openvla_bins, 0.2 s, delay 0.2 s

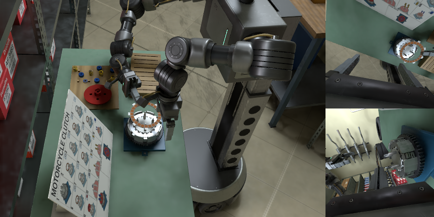R -95 -25 1373, 43 78 -45, -16 56 81, 2. L 3 46 1116, -9 66 74, -23 -74 63, 110. Camera 1151, 9 -66 -74

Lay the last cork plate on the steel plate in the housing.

128 128 128 128 128 128 0 128 128 128 128 128 128 255
